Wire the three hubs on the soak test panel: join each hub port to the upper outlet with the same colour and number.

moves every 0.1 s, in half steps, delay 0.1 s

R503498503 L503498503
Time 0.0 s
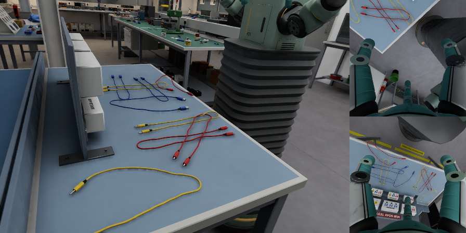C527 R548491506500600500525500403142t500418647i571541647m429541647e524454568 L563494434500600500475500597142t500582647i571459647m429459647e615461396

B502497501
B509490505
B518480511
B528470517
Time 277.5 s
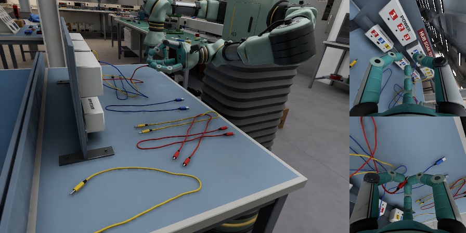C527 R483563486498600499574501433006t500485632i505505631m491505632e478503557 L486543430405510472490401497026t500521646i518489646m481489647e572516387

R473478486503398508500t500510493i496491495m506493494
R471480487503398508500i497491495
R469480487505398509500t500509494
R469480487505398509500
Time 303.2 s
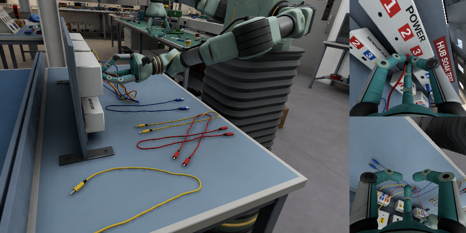C527 R481539532500600500552500415025t500479632i517510632m482511633e487486601 L450552417410509458491400496004t500509646i511494647m492495646e552517401

L507498503
hold
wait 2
Lt500491496i488507494m510505495
Lt500500499i499500500m501500500
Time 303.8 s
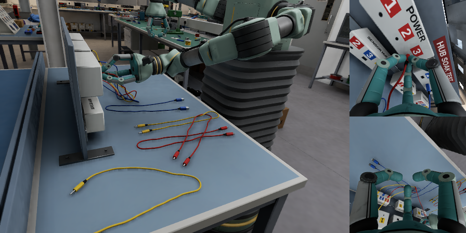C527 R481539532500600500552500415025t500479632i517510632m482511633e487486601 L450552417410509458492400496005t500509647i511494647m492495646e552517401

Lt500501500i501499500m499499500
Lt500502499i502499499m498499499
Lt500503499i503498499m497498499
Lt500508499i506496499m493496500
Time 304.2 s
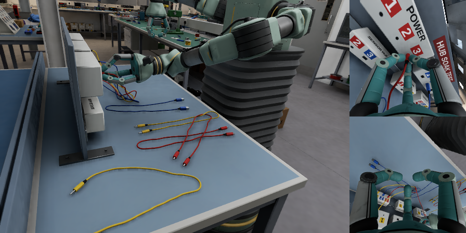C527 R481539532500600500552500415025t500479632i517510632m481511633e487485601 L450552418410509458492400496009t500512647i513493648m490494646e553517401

Lt500509500
Li504498500m495497501
Lt500502500i501499500
Lm498499500
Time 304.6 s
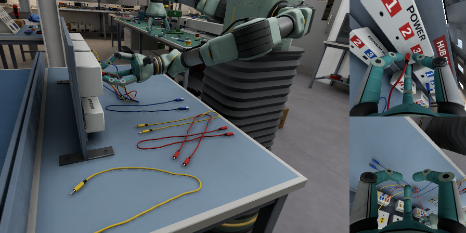C527 R481539532500600500552500415025t500479632i517510632m481511633e487486601 L450553418410509458491400496024t500521646i518489647m484491646e553517401

R509500489 L504496500
R517506470500502500500 L508496501
R532518442500504500500 L514498504
R545528411500506500500 L517498505
